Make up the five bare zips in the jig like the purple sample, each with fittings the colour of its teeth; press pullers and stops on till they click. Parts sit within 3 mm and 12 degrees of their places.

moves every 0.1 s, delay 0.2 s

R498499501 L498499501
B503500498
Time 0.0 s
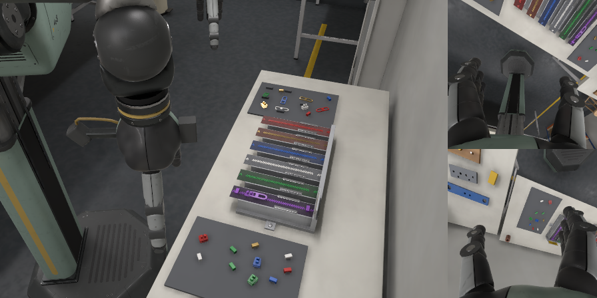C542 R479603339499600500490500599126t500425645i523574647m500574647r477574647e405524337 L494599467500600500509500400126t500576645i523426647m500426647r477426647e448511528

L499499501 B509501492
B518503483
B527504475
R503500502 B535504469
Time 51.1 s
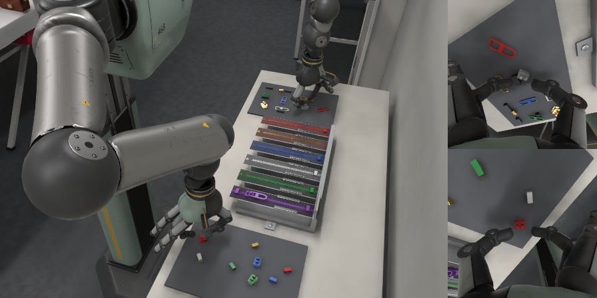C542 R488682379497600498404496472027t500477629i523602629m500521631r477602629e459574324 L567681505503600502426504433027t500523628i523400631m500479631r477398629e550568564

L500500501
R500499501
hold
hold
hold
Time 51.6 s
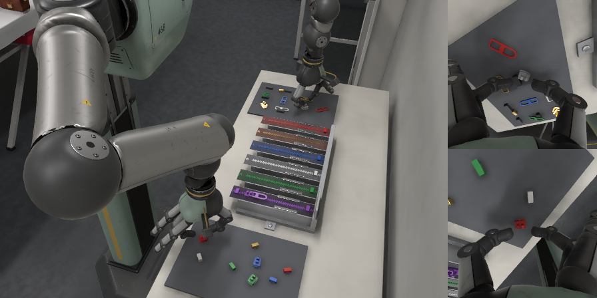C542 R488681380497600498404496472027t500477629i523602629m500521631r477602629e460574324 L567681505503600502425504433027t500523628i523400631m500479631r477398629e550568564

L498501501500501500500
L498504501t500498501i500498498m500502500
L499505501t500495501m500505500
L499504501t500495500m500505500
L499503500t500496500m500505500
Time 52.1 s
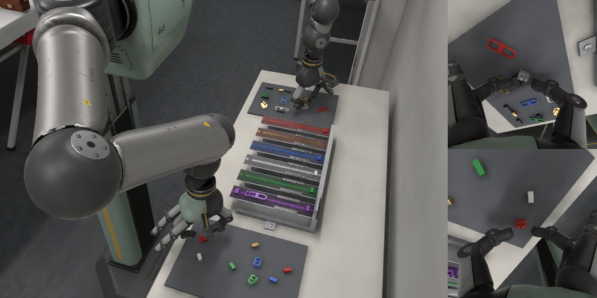C542 R488681380497600498404496472027t500477629i523602629m500521631r477602629e460574324 L567682505503600502425503434025t500522629i523400632m500480631r477398629e550569564

L499502500t500497500i500497497m500505500
Lt500497500m500505500
Lt500497500m500505500
Lt500496500m500505500
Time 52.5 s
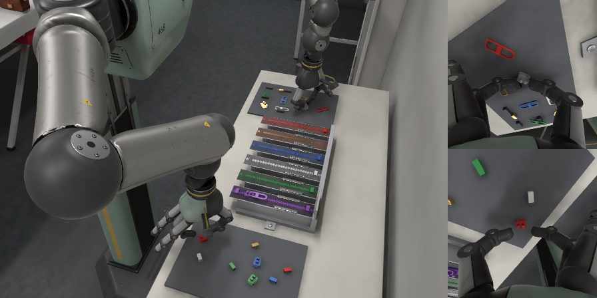C542 R488681380497600498404496472027t500477629i523602629m500521631r477602629e460574324 L567684505503600502425503434015t500518629i523401632m500486631r477398629e550570563

Lt500496500m500505500
Lt500500499m500501499
Lt500499498i500498498m500503498r500501501
Li500501500r500503503
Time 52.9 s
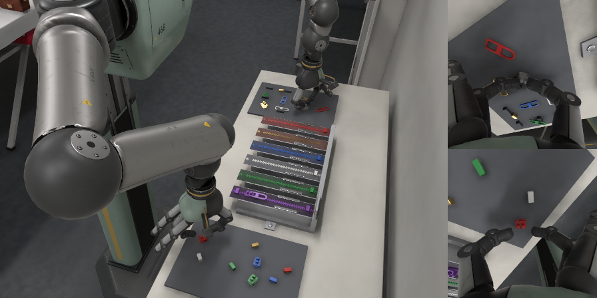C542 R488681380497600498404496472027t500477629i523602629m500521631r477602629e460574324 L567684505503600502425504434008t500515630i523401632m500489632r477398629e550570563

L499497501t500498499i500501501m500504499r500505504
L499492500i500501500
L499485499500499500500i500499499r500503503
L496480497500497500500t500497499r500505503
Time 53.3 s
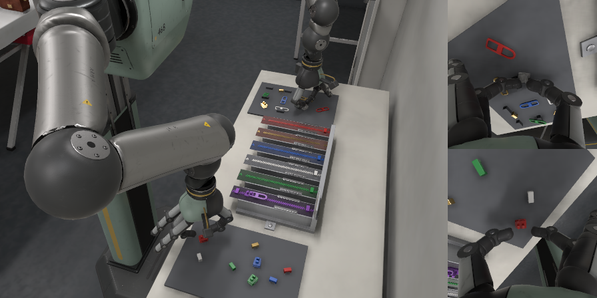C542 R488682380497600498404496472027t500477629i523602629m500521631r477602629e460574324 L567682505503600502425503434007t500515629i523404635m500491631r477402633e550569564

L489474488500489500500i500504503m500503498r500505503
L481471478501480500500
R499500500 L473477468501472500500r500502502e513491474
L467487461500466500500e516495465
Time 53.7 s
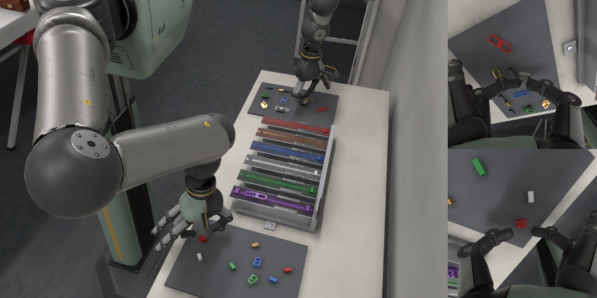C542 R488681380497600498404496472027t500477629i523602629m500521631r477602629e460574324 L564673502502600502434503425006t500515629i523405635m500491631r477407637e550566564

L465495458500463500500
L465498458501461500500
L465499459500462500500e514502449
L464500457500461500500i500501500m500504498r500499499e511497443
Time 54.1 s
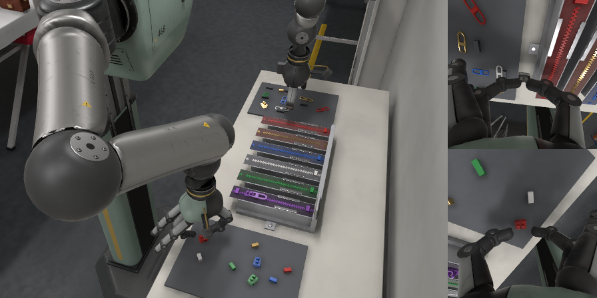C542 R488682380497600499404496472027t500477629i523602629m500521631r477602629e460575324 L550668484501600503479503402006t500515629i523408637m500491631r477408638e556564550

L464500457500461500500e508500445
L465500459500462499500e503506446
L465499458500462499500r500501501e499499443
L464500458499461499500e495501444
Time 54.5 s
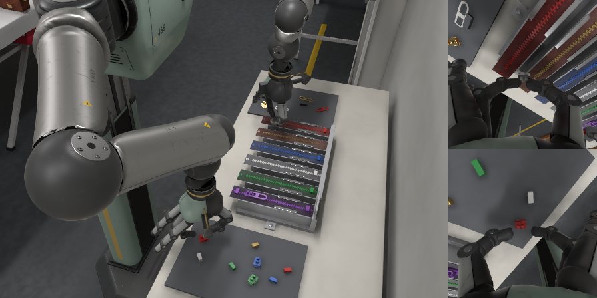C542 R488682380497600499404496472027t500477629i523602629m500521631r477602629e460574324 L534668465499600503536504407006t500515629i523409638m500491631r477408637e561564526

L466501459499462499500e494508452
L467503461499464500500i500500501r500499499e490507453
L473507468500470500500e489500458
L480509477499478500500
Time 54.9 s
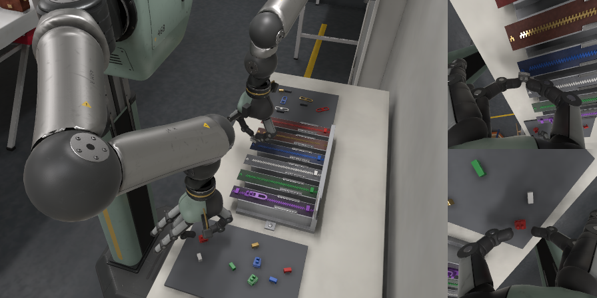C542 R488682379497600499404496472027t500477629i523602629m500521631r477602629e460574324 L519669446498600502581503442006t500515629i523409637m500491631r477409638e560566502

L488510487499487500500i500499499r500501500
L494509495500494500500i500497498
L498506500
L499501501499500500500i500499499
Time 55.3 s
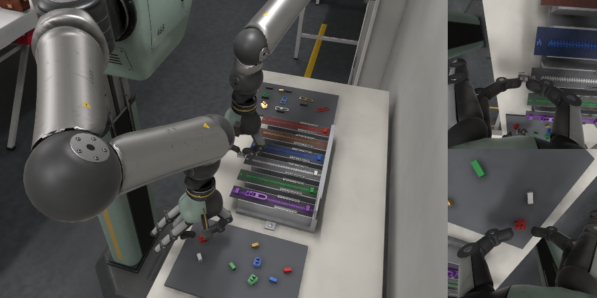C542 R488682379497600499404496472027t500477629i523602629m500521631r477602629e460574324 L511673437497600501595503468006t500515629i523408638m500491631r477409638e556569487

L499499501499500500500t500498499i500499499
hold
Li500501500
L500500501499500499500
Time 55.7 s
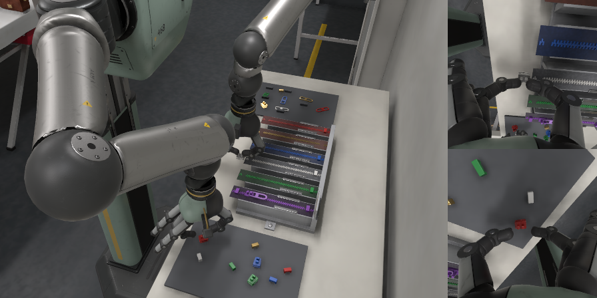C542 R488682380497600499404496472027t500477629i523602629m500521631r477602629e460574324 L511674437497600501595503469006t500515629i523406636m500491631r477409638e555570487

L500500501498500498500i500503502
L501500501499500498500
L502499500
L502499500
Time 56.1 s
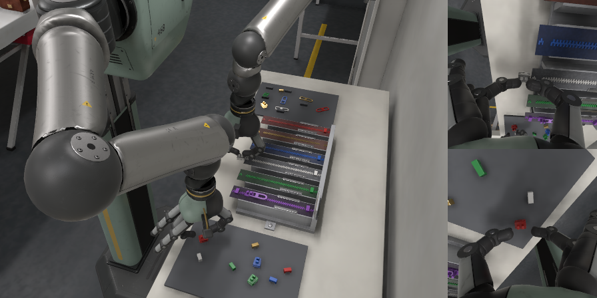C542 R488682380497600499404496472027t500477629i523602629m500521631r477602629e460574324 L511674437499600499595501469006t500515629i523408637m500491631r477409638e555570487

L502499500
L502500500
L502499500
L502499501
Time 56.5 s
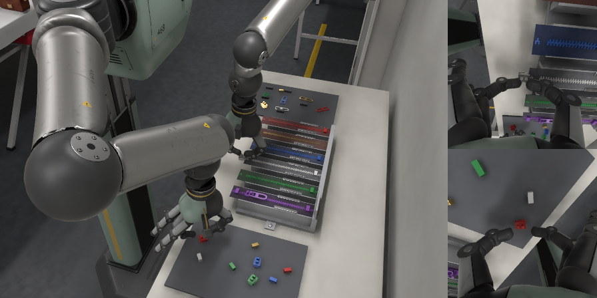C542 R488682380497600499404496472027t500477629i523602629m500521631r477602629e460574324 L512674436499600499595501469006t500515629i523408638m500491631r477409638e555570487

L502499500
L503500500
L503500500
hold
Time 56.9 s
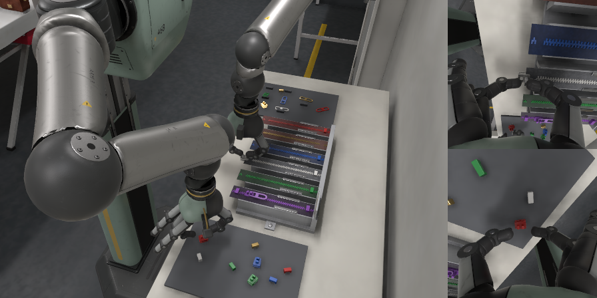C542 R488682380497600499404496472027t500477629i523602629m500521631r477602629e460574324 L514674436499600499595501469006t500515629i523408638m500491631r477409638e555570487

hold
hold
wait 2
L500499502
hold
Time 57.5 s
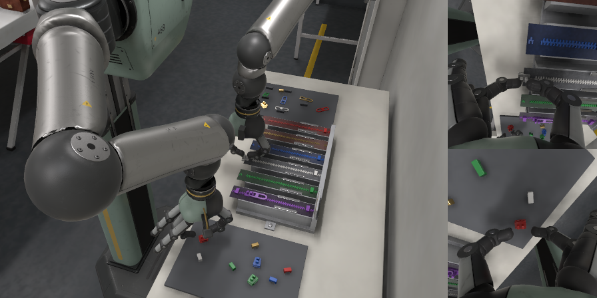C542 R488682380497600499404496472027t500477629i523602629m500521631r477602629e460574324 L514674435499600499595501469006t500515629i523408638m500491631r477409638e556570487

hold
hold
R500502501 L502500500
R500504501t500502500m500498500 L506501499
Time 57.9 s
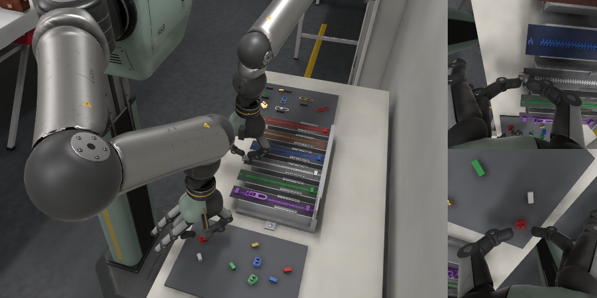C542 R488682380497600499404496472027t500477629i523602629m500521631r477602629e460574324 L515674436499600499595501469006t500515629i523408638m500491631r477409638e556570488

R499504501500501500500t500506500m500495500 L511501498
R499504501m500495500 L515500497
R499503501m500495500 L516500496
Rt500503500m500495500 L516499496
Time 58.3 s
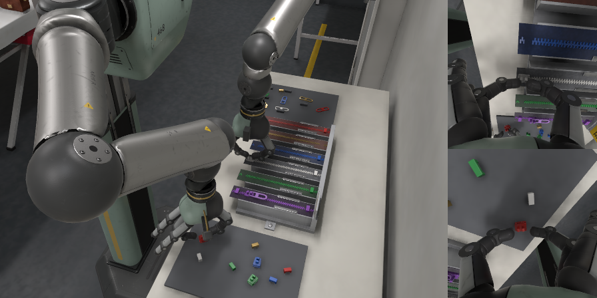C542 R488684379497600499404496473021t500480629i523602629m500518631r477602629e460575324 L518675434499600499595501469007t500515629i523408638m500491631r477409638e556570488

R500500501m500495500 L513499497
Rt500503500m500495500 L508499499
Rt500504500m500495500 L503498500
Rt500504500m500495500
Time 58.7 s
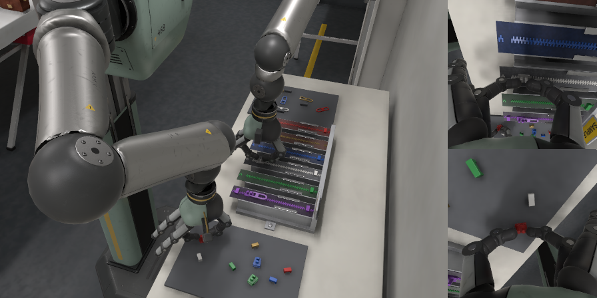C542 R488684379497600499404496473012t500483629i523602629m500513631r477602629e460576324 L524674432499600500595501469006t500515629i523408638m500491631r477409638e556569490

Rt500500499m500498498
Rt500500498i500496503m500497497r500497503
R499499501i500495505r500496504 Li500501500m500503498
R499496501t500503499i500494505m500496499r500494505 Lt500499500i500501500m500501500
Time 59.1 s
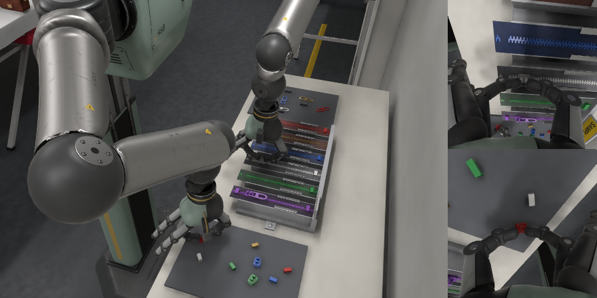C542 R488684379497600499404496473009t500484629i523601630m500510630r477602630e460576324 L525674432499600500595500469006t500515629i523408638m500491631r477409638e557569490

R499492502i500494505r500494505 Lt500501500i500499500m500499500
R500486504r500497503 L499498501i500499500
R502481509500501500500r500496503 L500497502t500502500m500498500
R507478523500504500500r500499501 L500494502t500504500i500496497m500494500r500495497
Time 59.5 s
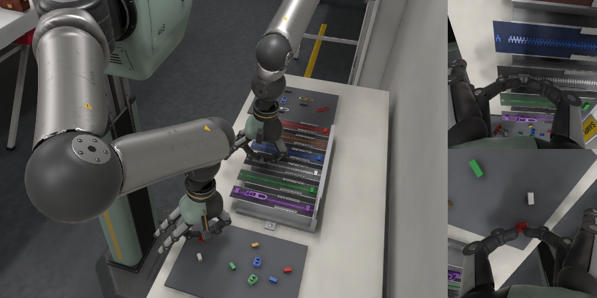C542 R488682380497600499404496473007t500485629i523595635m500509631r477596635e460575324 L525674432499600500595500469007t500515629i523408637m500491631r477409638e557569490

R513477538500506500500r500501499 L500492502t500506500i500492494m500492500r500492495
R518485551500508500500e567492529 L505492508500502500500t500508501i500491493m500490500r500491494
R521493559500509500500 L512493517500505500500t500505500i500494495r500494495
R522497563500510501500 L521494528500510501500i500496497e509488531
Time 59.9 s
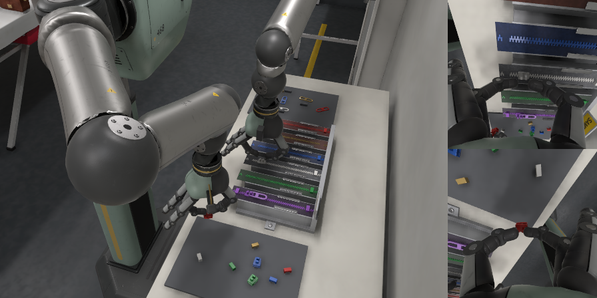C542 R492673391497600499402497480007t500485629i523593637m500509631r477594637e471572327 L525672433499600500595500468017t500519629i523403634m500485631r477403634e557567491

R521499564500511501500e565498556 L528495538500513501500r500497497e509486541
R520499564500511500500e555493561 L533497545500516501500e508488549
R520499563500510499500e545497561 L537499550500518501500i500499499e505490553
R521499563500510499500e536503559 L540499552500519500500
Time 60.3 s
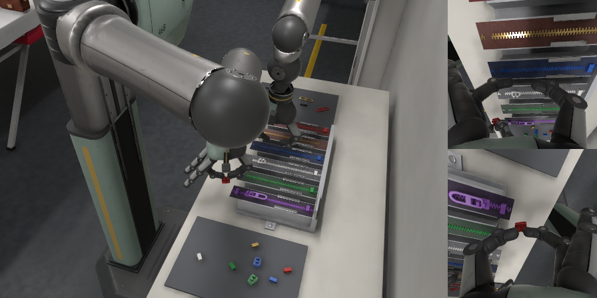C542 R502673418496600499400496495007t500485629i523593637m500509631r477593637e502570349 L536670446499600500588501453027t500523629i523398630m500479631r477401632e560562503

R521499561501510500500e527498558 L538499551501519500500
R521499561501510500500e522493561 L539499551501519501500
R522499561501510500500e517496558 L540499551501519501500
R520499559501510500500 L538499549500518500500e491501545
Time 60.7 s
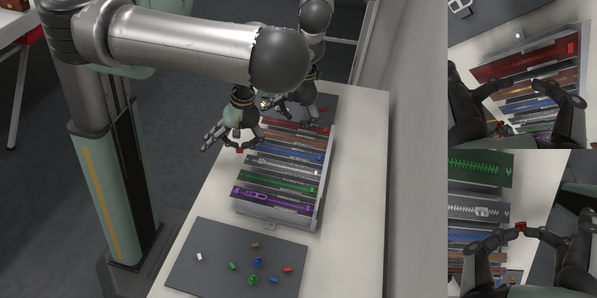C542 R512672446496600500401496511007t500485629i523593637m500509631r477593637e519569377 L554669469498600501571502430027t500523629i523398629m500479631r477401632e561558527

R519500556501509499500 L539500548500518500500e490509541
R515502546500508499500 L536505548501518500500e490516536
R513502536500506499500 L535508545501518499500e491513529
R508504523501504499500 L525517534501513499500e495515516
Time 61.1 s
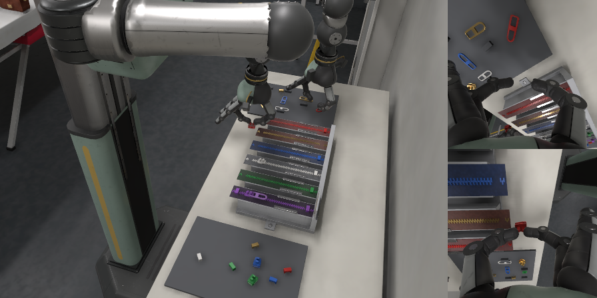C542 R521673472496600500403496525007t500485629i523593637m500509631r477593637e525570402 L572670491498600502549503413027t500523629i523398629m500479631r477401632e556558547

R504504511 L516522520501508500500e499520507
R501502503501501500500 L508519509501505500500e501518501
L502513503
L499506500
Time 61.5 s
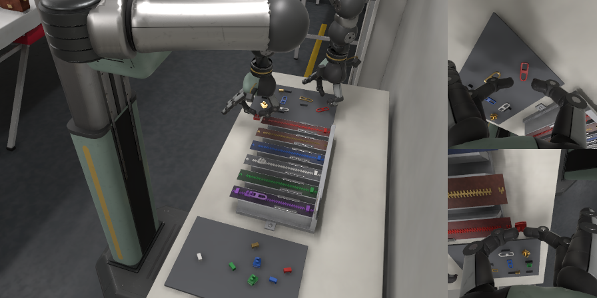C542 R524675481497600501405497530007t500485629i523593637m500509631r477593637e525572413 L582678505498600503533504406027t500523629i523398629m500479631r477401632e554565556

hold
L499499499
hold
hold
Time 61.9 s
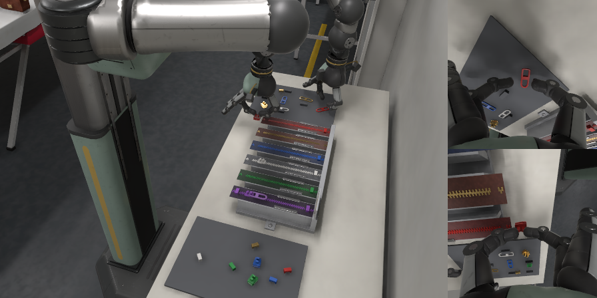C542 R524675481496600501405496531007t500485629i523593637m500509631r477593637e525573413 L583681505498600504532504405027t500523629i523398629m500479631r477401632e554567556

hold
R498499499 L498498498
R498499498 L498498497
hold
hold
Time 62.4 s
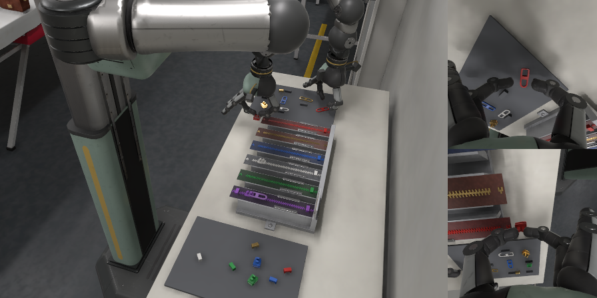C542 R524675481496600501405496531007t500485629i523593637m500509631r477593637e525573413 L583681504499600504532504405027t500523629i523398629m500479631r477401632e554567556

hold
R499499500500500499500
R500500499499500497500
R501500498498500496500
R502500499499500497500
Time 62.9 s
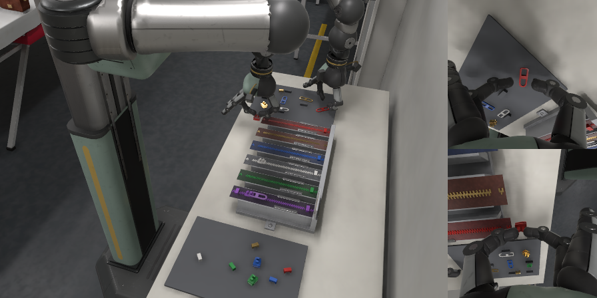C542 R524675481497600501405497531007t500485629i523593637m500509631r477593637e525573413 L583681504499600504532504405027t500523629i523398629m500479631r477401632e554567556

R502499498
R502499498
R501499498
R501499498
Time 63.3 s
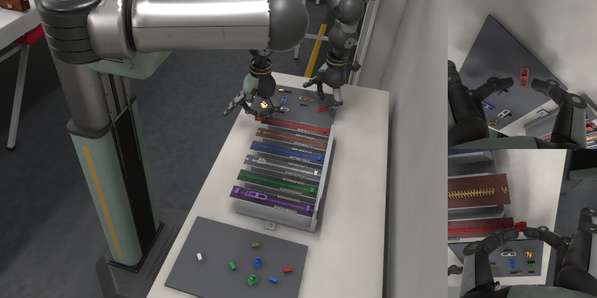C542 R525675480501600500405501531007t500485629i523593637m500509631r477593637e525572414 L583681504499600504532504405027t500523629i523398629m500479631r477401632e554567556

R501499499
R501500499
R502500498
R503499498
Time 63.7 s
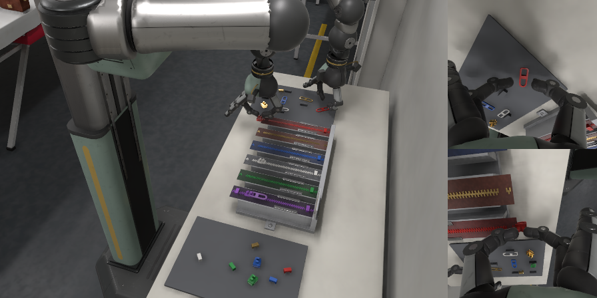C542 R527675480501600500405501531007t500485629i523593637m500509631r477593637e525572413 L583681504498600504532504405027t500523629i523398629m500479631r477401632e554567556

R503499498
hold
hold
hold
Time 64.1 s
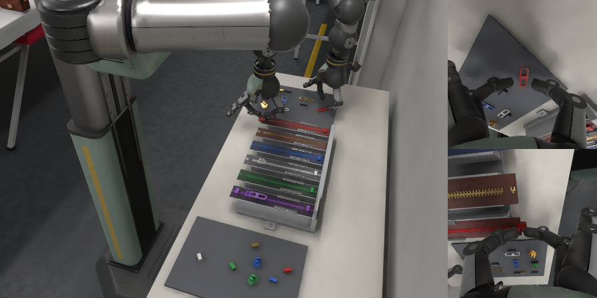C542 R528675480501600500405501531007t500485629i523593637m500509631r477593637e525572413 L583681504499600504532504405027t500523629i523398629m500479631r477401632e554567556

hold
R501500499 L499504499
R505501497 L499509499t500498500m500502500
R510501495 L498512500t500494500m500505500
R514500494e500501498 L498511500m500505500e500511500
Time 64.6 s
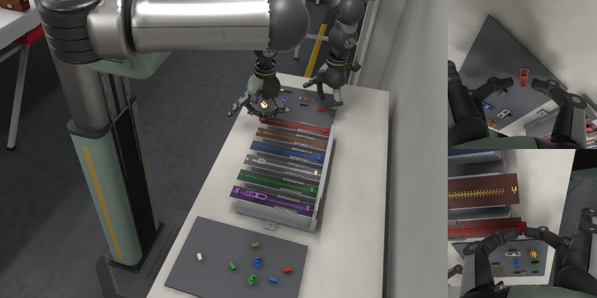C542 R529675479501600500405501531007t500485629i523593637m500509631r477593637e525572413 L583682504499600504532504405027t500523629i523398629m500479631r477401632e554568555

R516500494e501498498 L499507499m500505500e499512500
R516499494 L499503500t500497500m500506500e499508501
R512499494 Lt500498500m500506500
R507499496 Lt500498500m500506500
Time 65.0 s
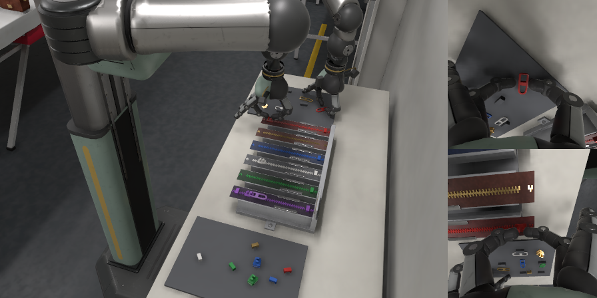C542 R534675478501600500405501531007t500485629i523593637m500509630r477593637e525571412 L583686504498600504532504405017t500518629i523398629m500484631r477401632e555572555

Lt500497500m500506499
Lt500501500m500502499r500497497
Lt500500499i500504503m500503497r500499499
Li500506505r500501501
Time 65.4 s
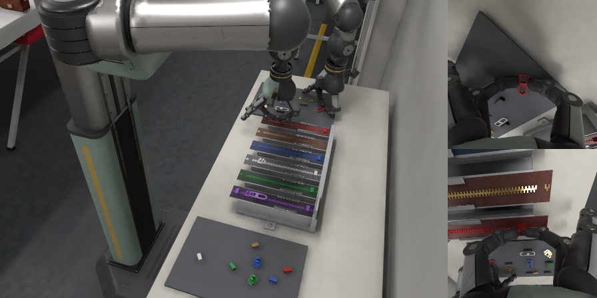C542 R539675476501600500405501531007t500485629i523593637m500509631r477593637e525571411 L583686504499600503532504405011t500517629i523398629m500488632r477401632e554573556

Rr500502498 Li500506505m500503498r500501501
R499498500t500501500m500499500r500501499 L499496499i500506505m500502499r500501501
Rt500499500m500501500r500501500 L499492499
R499498499 L498486499500499499500t500498499i500503502m500503499r500501501
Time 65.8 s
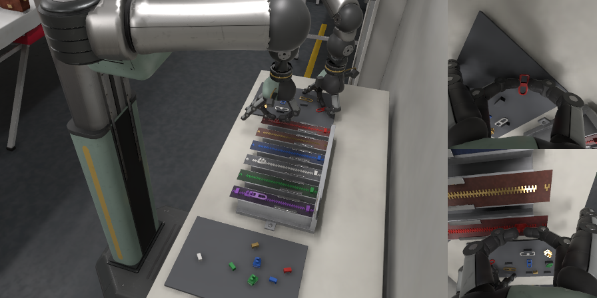C542 R539675476501600500405501531007t500485629i523593637m500509631r477593637e525571411 L583687504499600504532504405011t500517628i523403633m500489630r477402634e554573555

R498497499t500498500m500502500 L496480497500495499500
R498494499t500496500i500504497m500506500r500505496 L491472494500486500500
R498492498t500493500i500506495m500509500r500507494 L485467490500476501500i500502501m500503499
R497491491500503500500t500492500i500507494m500510500r500508494 L480472485501467500500
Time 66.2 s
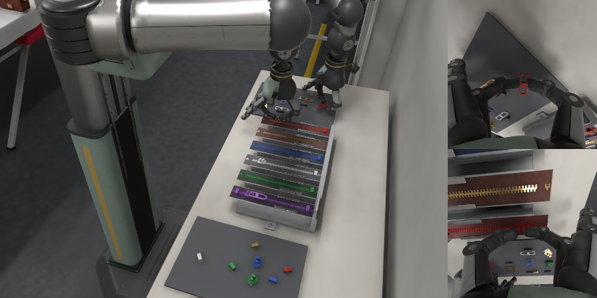C542 R539675476501600500405501531008t500484629i523593637m500510631r477593637e525570411 L582681504499600503535503407011t500517628i523407637m500489630r477403634e554570557

R496492482500508500500t500495500i500506495r500506495 L476480482501460500500
R493494469500514500500t500498500 L475488480501457500500
R491496457500520500500i500502498r500502498 L474493480501454501500e504500493
R489498448501524500500 L473497480500455501500e504494491
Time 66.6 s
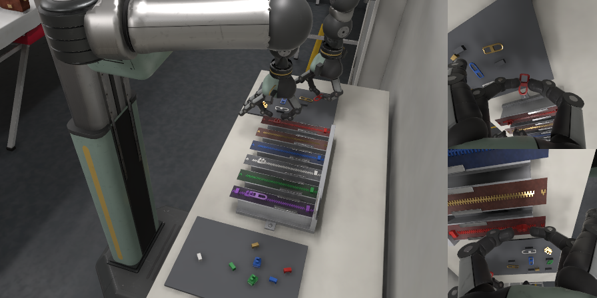C542 R538671471501600499408501539026t500477629i523601630m500520631r477601631e525569402 L573669497497600502579503439011t500517628i523409638m500489631r477403634e553568558

R488499443501526501500 L474498480500455500500e504497492
R487500441500526501500i500502498e484493446 L474499481501455500500e505505490
R487499442500526501500i500503498e481486450 L474499481500456500500e504506492
R487499442501527501500e475492447 L474500482500455500500
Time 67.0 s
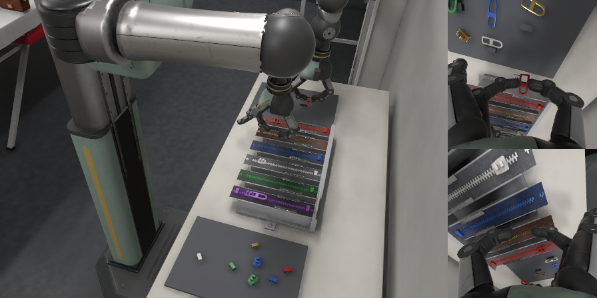C542 R534670451500600500425500566027t500477629i523599632m500521631r477602629e522569384 L563668489496600500600504496011t500517628i523409638m500489631r477403634e554567555

R487499441501527500500i500503497e469500445 L474500482500455500500
R488500440500527500500e465500446 L474502480500456500500
R488499441501526501500e461501452 L476502482500459500500e507501484
R488500442501527501500e458499455 L480504485499465500500e506498484
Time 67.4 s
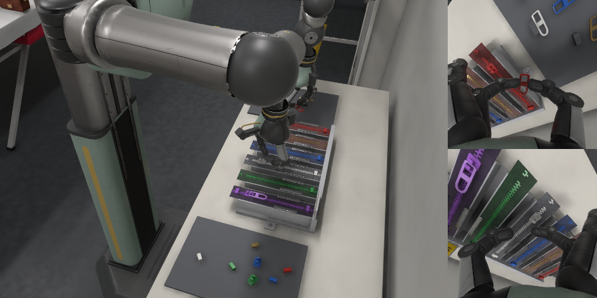C542 R529670425500600501458499591027t500477629i523601630m500521631r477602629e511566360 L552668481497600497580504559011t500517628i523409638m500489631r477403634e556570551

R487500443500527500500 L485505489499473500500e504503487
R488499442500526500500 L490506494500482500500
R488499442500526500500 L494506497500490500500
R488499441500527500500 L497503498
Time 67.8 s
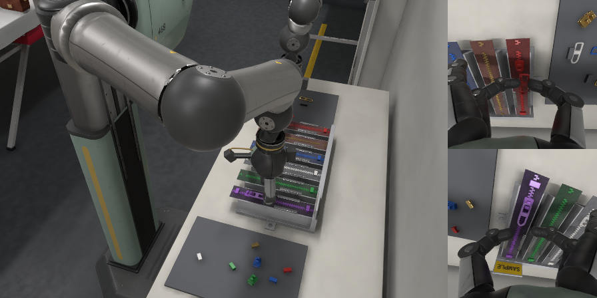C542 R524670399500600502498498600027t500477629i523602629m500521631r477602629e492565340 L544670474499600495539505592011t500517628i523409638m500489631r477403634e558571544

R488501442500527500500 L498500500500499500500
R488505443501526500500
R489510449501523500500
R492517462500518500500
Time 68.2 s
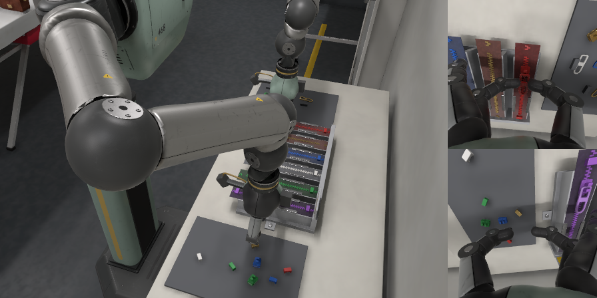C542 R519671370501600503543497590027t500477629i523602629m500521631r477602629e463568325 L542672473499600495530505595011t500517628i523409638m500489631r477403634e559572543

R495522475499512500500 L500500501
R497519488499506499500
R499512497499502499500
R499505501
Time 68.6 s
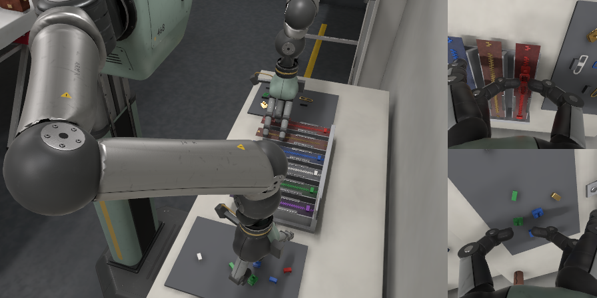C542 R516678355502600503562496578027t500477629i523602629m500521631r477602629e456571323 L542672473499600495531505595011t500517628i523409638m500489631r477403634e559572543

R499501502
hold
hold
hold
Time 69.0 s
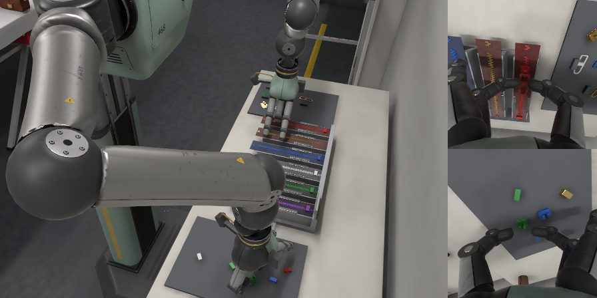C542 R516682354502600503564496577027t500477629i523602629m500521631r477602629e456573323 L542672473499600495531505595011t500517628i523409638m500489631r477403634e559572543

hold
R500499502 L500500502
R500498503 L500500503
hold
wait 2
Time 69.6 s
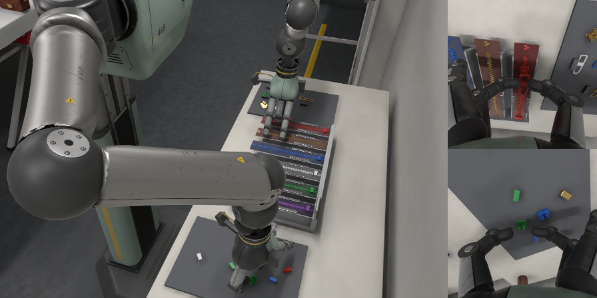C542 R516681354503600503564496577027t500477629i523602629m500521631r477602629e456573323 L542672474499600495531505595011t500517628i523409638m500489631r477403634e559572543

R501502501 L500501500
R501504500t500502500m500498500 L501503499
R500505500500499500500t500505500m500495500 L500504499
R500504501m500495500 L499504500
R499503501t500504500m500495500 L499504501
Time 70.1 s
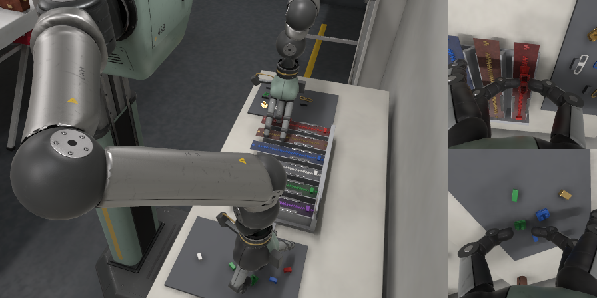C542 R516683354503600503564496577026t500477629i523602629m500521631r477602629e457573323 L543673473499600495531505595011t500517628i523409638m500489631r477403634e559573543

R499501501t500503500m500495500 L499504501
R499500501t500503500m500495500 L499503501
Rt500503500m500495500 L500503501
Rt500504500m500495500
